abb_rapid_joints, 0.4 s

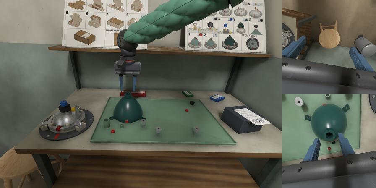R joints 78 35 -107 87 81 -65 55, 820 -165 151, 0 0 -100, -1 100 0, 46. L joints 19 70 -30 124 69 -92 42, 572 438 296, 0 0 -100, 0 100 0, 110. Torso joints 931. Base. Camera 256 -224 401, 90 -1 -44, 1 -100 3
T_ROB_R: MoveAbsJ [78.4,34.6,-107.4,86.7,80.9,-65.2,54.8], vmax, fine, tool0;
T_ROB_R: g_MoveTo 46.5;
T_ROB_L: MoveAbsJ [19.1,70.0,-30.1,124.0,68.8,-92.4,41.9], vmax, fine, tool0;
T_ROB_L: g_MoveTo 110.0;
Set_torso [930.9];
Set_base [0.0,0.0,0.0];

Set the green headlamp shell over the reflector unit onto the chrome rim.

T_ROB_R: MoveAbsJ [77.3,33.8,-107.7,85.4,79.9,-64.7,55.4], vmax, fine, tool0;
T_ROB_L: MoveAbsJ [19.2,70.0,-30.2,124.1,68.7,-92.5,41.9], vmax, fine, tool0;
Set_base [0.1,0.0,0.0];
